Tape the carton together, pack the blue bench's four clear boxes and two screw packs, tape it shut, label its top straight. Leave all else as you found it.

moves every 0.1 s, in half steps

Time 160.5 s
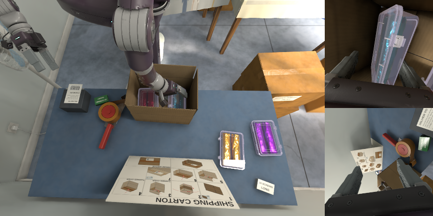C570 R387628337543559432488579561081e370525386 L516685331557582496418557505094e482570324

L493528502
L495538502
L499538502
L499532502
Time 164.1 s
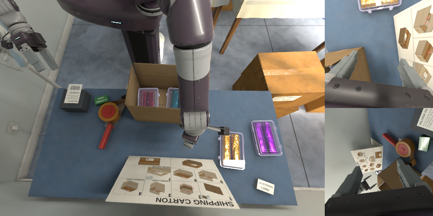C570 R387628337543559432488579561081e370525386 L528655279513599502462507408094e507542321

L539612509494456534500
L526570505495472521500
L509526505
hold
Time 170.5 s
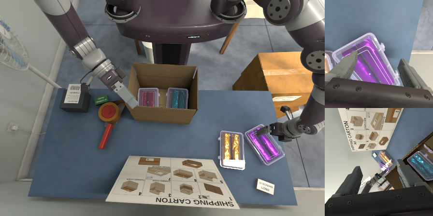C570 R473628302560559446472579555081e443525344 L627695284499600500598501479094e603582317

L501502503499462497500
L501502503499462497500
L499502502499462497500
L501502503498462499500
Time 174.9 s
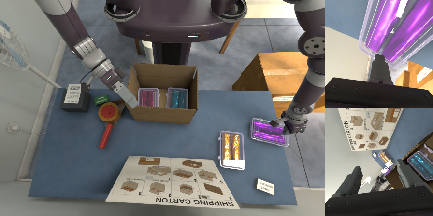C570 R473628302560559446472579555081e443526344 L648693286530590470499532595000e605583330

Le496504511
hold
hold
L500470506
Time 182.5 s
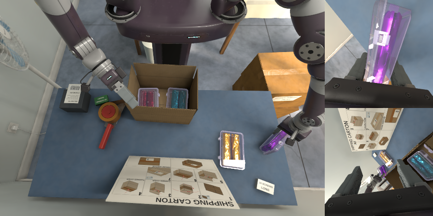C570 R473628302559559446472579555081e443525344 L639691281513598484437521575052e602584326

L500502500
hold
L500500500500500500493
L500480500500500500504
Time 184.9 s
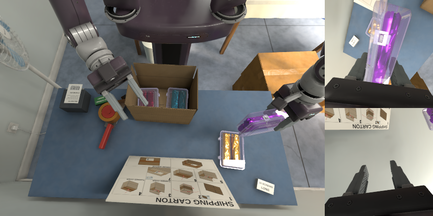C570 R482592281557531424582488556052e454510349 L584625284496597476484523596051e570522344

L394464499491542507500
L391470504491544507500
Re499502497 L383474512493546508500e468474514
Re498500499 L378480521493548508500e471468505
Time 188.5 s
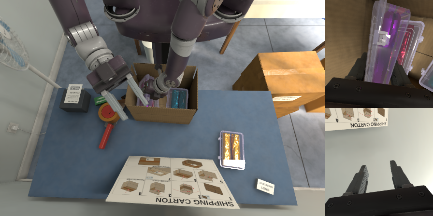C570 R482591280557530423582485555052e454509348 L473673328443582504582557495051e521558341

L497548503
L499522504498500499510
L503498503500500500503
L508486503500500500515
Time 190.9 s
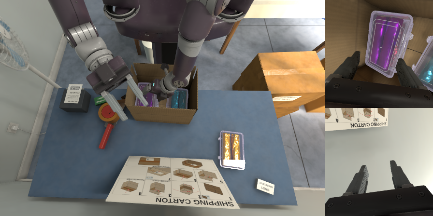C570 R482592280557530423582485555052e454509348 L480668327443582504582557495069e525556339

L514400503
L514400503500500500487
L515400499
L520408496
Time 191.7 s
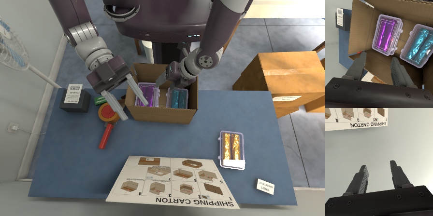C570 R482591280557529423582485555052e454509348 L500637324445583504583555504061e540525344

L618482497513484494500
L618482507513484494504
Re499500502 L614480519511484493500e566470498
L606482524511484493500
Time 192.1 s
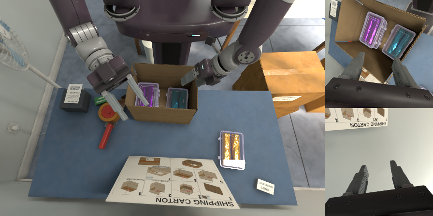C570 R482591280557530424582485555052e454509349 L525633325447585505584552518065e555519343

L567490519
hold
L501500503501500496500
hold
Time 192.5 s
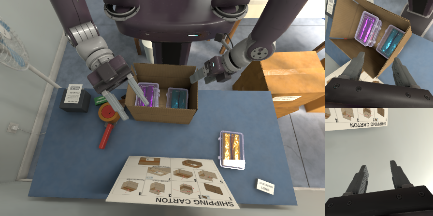C570 R482591281557530423582485555052e454509349 L531632326448586505584549522065e559517343

hold
B501500501
B508504509
B521511524
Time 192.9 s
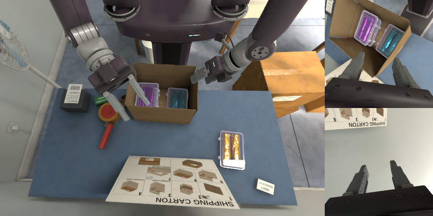C570 R483591280558529424581485556052e455509347 L531632326449586504584549522065e560517342

B534518540
B543523552
B548525557
B547525556
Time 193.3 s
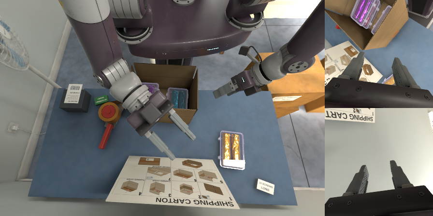C570 R510592259568530433573485567052e472509322 L551633312449586498580549534065e577517333

L500498506 B540521548
B529515535
B514507518
hold
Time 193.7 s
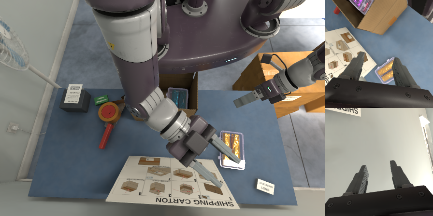C570 R533592247575530441565485575052e486509307 L567633304449585492576549543065e589516329

hold
hold
hold
hold
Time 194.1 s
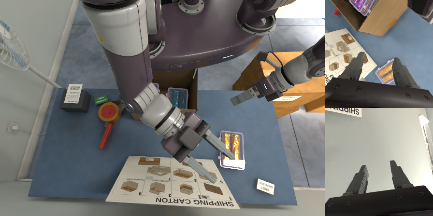C570 R530591248575529441565485574052e486509306 L565632305449586492576549543065e589517328

hold
hold
hold
hold
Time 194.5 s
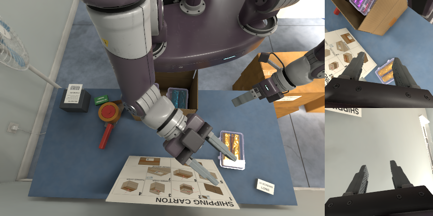C570 R531591248575530441565485574052e486509306 L566632304449586492576549543065e589517328

R519546517526500492497
R544594532552498484495
R553612542562498481500
R554612544561500483500
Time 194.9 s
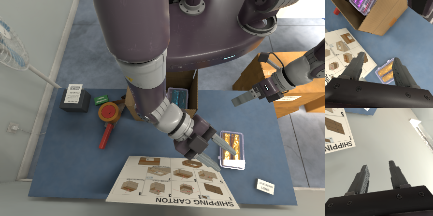C570 R540610254579540454561453564047e490517296 L566632304449586492576549543065e589517328

R552610550560502485500
R549608553560502487495
R549606555559504489500
R550606556558504491500
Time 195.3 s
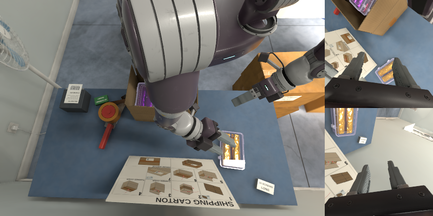C570 R551633265582549471556425535042e501534284 L566632304449586492576549543065e589517328

R551604554556504492500
R553604554553506493494
R552604556551508494500
R547596553546506497500
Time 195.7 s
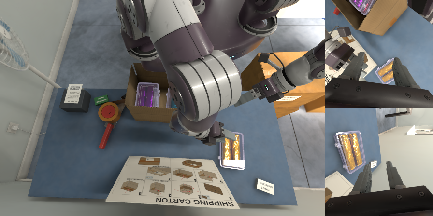C570 R562656276584552487553415501036e514554279 L566632304449586492576549543065e589517328

R528558535529504497500
R510518514511502500500
R499500504
hold
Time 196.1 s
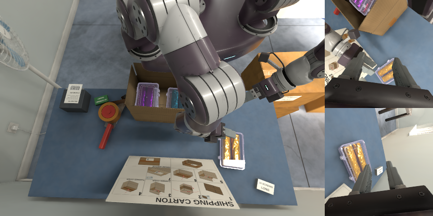C570 R565661279584553491553415494036e518561279 L566632304449586492576549543065e589517328

hold
hold
R500500500
R498500499
hold
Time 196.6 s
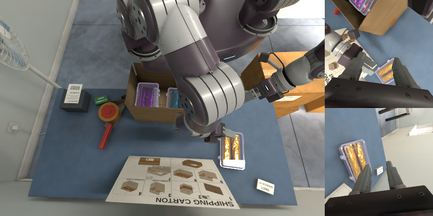C570 R565661278584553491553415494036e518561279 L566632304449586492576549543065e589517328

hold
hold
R499530491
R498562480500502500500
R498576474
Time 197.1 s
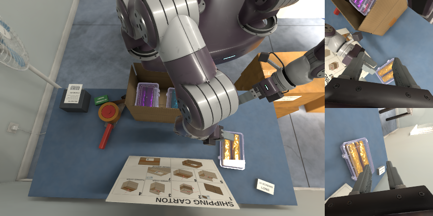C570 R565667276584553491553415493036e518568277 L566632305449586492576549543065e589517328

R497574473
R496574475
R496574475497502501500
R499572478
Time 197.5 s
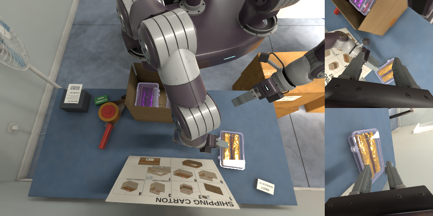C570 R565684271584553490552415493036e515584276 L566632304449586492576549543065e589517328

R503566480
R510552484500502500500
R517538493
R520524498
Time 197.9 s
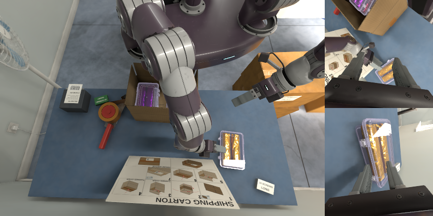C570 R567696267584553490552415493036e515596278 L566632304449586492576549543065e589517328

R517514500499502502464
R511506500
hold
R502502501
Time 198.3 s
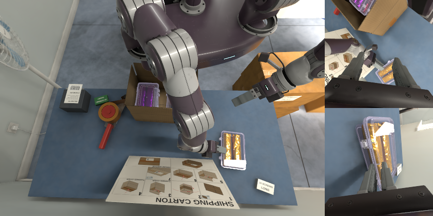C570 R569698267584553489553415493015e517598279 L566632305449586492576549543065e589517328

R502502501
R504502501
R504500501499500502500
R504484501500500511500
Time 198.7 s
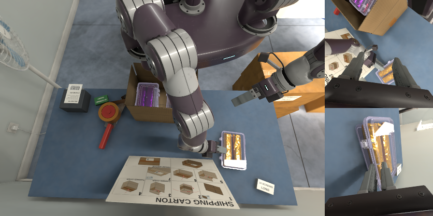C570 R570698267584553489553415493015e518598279 L566632304449586492576549543065e589517328

R506466502502500520500
R507458505504506525500
R506458513504512525500
R507462515505518523500
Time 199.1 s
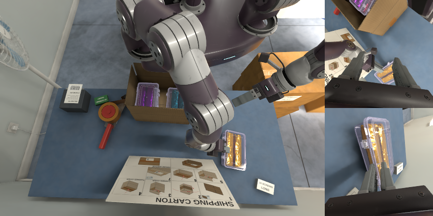C570 R571690267574566487565425488013e525583280 L566632304449586492576549543065e589517328

R509468518505524521500
R509474518505528521500
R507476515508528520500
R509478512509528518500
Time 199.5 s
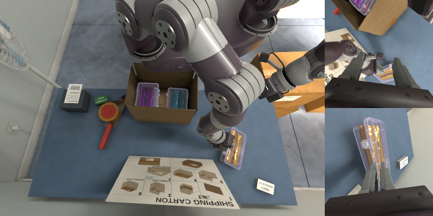C570 R573685270559578477572437471012e535570288 L566632304449586492576549543065e589517328

R510480508509530518500
R514480503511528518500
R518480498512526519500
R522482491514520520500
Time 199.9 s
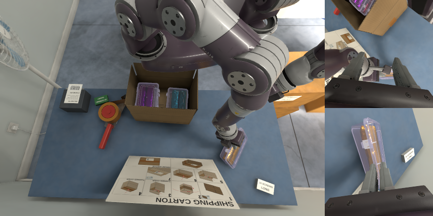C570 R576681270542586472572450452011e542562295 L566632304449586492576549543065e589517328

R526486486516514520500
R530488481516508520500
R533490478516502520500
R534492476514500520500
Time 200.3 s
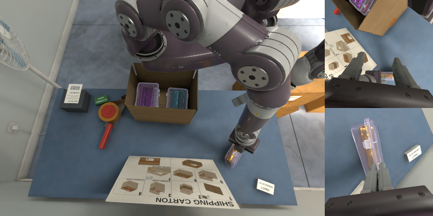C570 R582679267527594479574466443007e545561295 L566632304449586492576549543065e589517328

R529496476514500520540
R517498487509500512540
R506496496503500503540
R500496500501500498540
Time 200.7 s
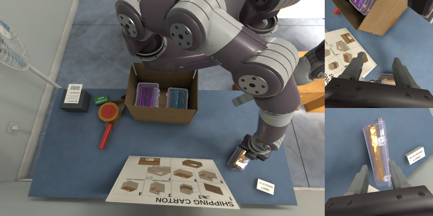C570 R587679262516598488578480440048e546565294 L566632304449586492576549543065e589517328

R500498500499500497540
R500498500498500499517
R500502500
R503524499
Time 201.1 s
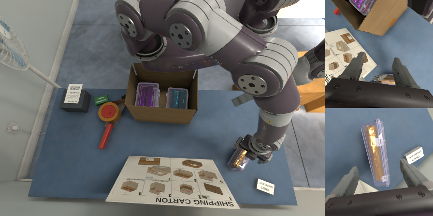C570 R588679262516598487578479440094e546565294 L566632304449586492576549543065e589517328

R503548497
R503554497
R501548498500500500460
R500530500501500498460
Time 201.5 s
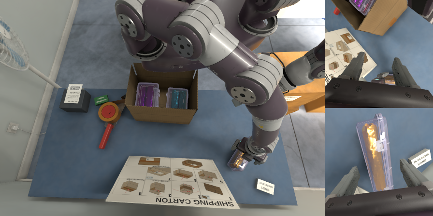C570 R589690261516598488578480440087e547577294 L566632304449586492576549543065e589517328

R498512499499500497460
R497502501498500499489
R497502501
hold
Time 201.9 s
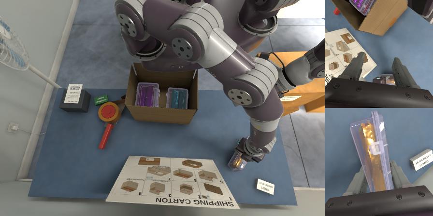C570 R589691261516598487577479440051e547579294 L566632305449586492576549543065e589517328

R497500501500500500494
R497480501
R497456501
R499440502
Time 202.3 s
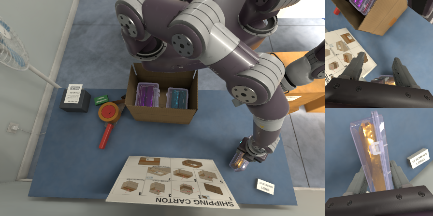C570 R589686261517598487577479440051e547574293 L566633304449586492576549543065e589517328

R497440503
R497460501
hold
hold
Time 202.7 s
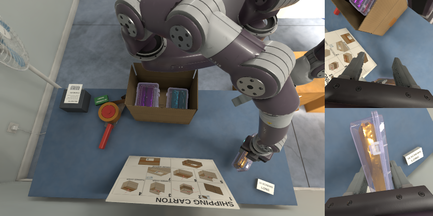C570 R589679261516598487577480440051e546567294 L566632305449586492576549543065e589517328

hold
R477456486488492492500 L508462471483500494500
R457414470477484486500e484448497 L518430447469500487500e480450552
R452402466476484485500e466448505 L511442462476500490500e486460535
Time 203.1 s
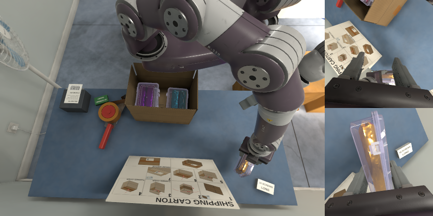C570 R584669257524595479580469449051e542557294 L569624297454586480579550536065e587511334

R460414469477488486500e452430504 Le496488511
R469420468477490486500e445448517 Le501502498
R476420466475490487500
R476422471474492489500
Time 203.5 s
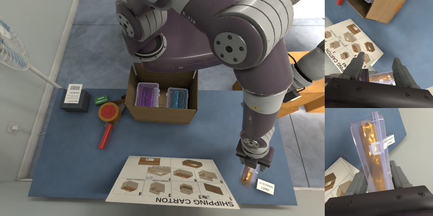C570 R578652250536587466579452462051e530546297 L569623296454586479579551535065e587510335

R477424475474494489500
R484452486483496494500
R491482495e462526529
Re467532527
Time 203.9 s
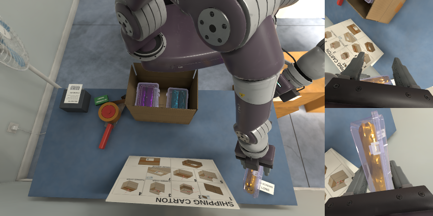C570 R576644247540582458578446469051e524541301 L569623297454586479579551535065e587510335

Re469534527
Re469534529
Re469534529
Re469534529
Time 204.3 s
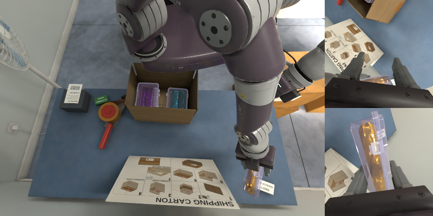C570 R576644247540582458578446469051e524541301 L569623297454586479579551535065e586510335

Re469534529 L495498502
Re469534529
Re469534529
Re469534529
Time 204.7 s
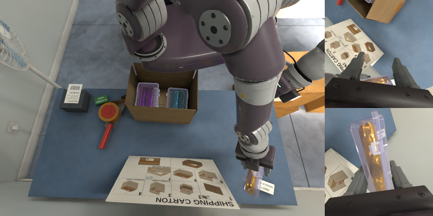C570 R576644247540582458578446469051e524541301 L569623297454586479579551535065e586510335

Re469534529
hold
hold
B496499495
B485497482
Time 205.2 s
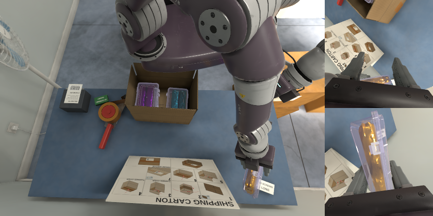C570 R575644247540582458578446469051e523540301 L568623297454586479579551535065e586510336

L496498505 B470495464
L492496512498500499500 B457493449
B450492441
B450492440
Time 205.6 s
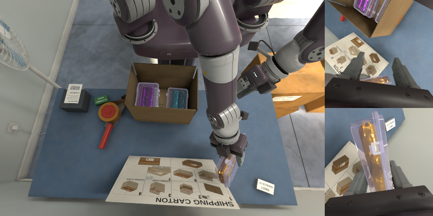C570 R556644255535582454574446460051e508540318 L555623305452586485582551526065e575509345

B455493447
R505504491500500500500 B467495460
R506504487 B482497478
hold
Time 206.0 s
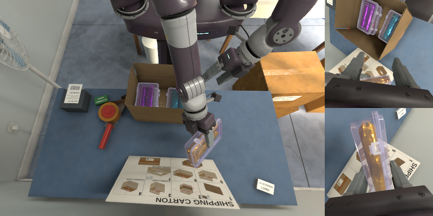C570 R533643270528581449567445450051e497541334 L539622320450586491585551513065e567510351

hold
hold
hold
hold
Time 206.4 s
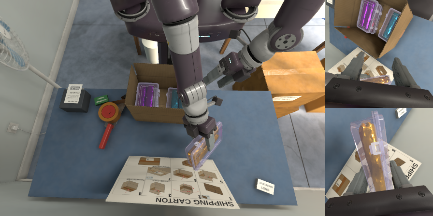C570 R534645267528582450568446450051e497541334 L540623317450586492585551514065e567510351

hold
hold
hold
hold
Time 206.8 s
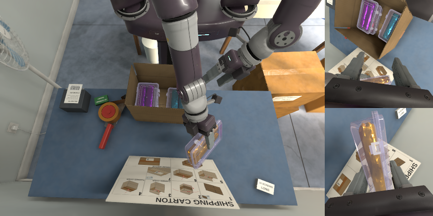C570 R533644269528582449567446450051e497541334 L539623319450586491585551513065e567510351

R491494501500502500500
R448474503500508500500
R403454504499516502500
R382444505497522501500
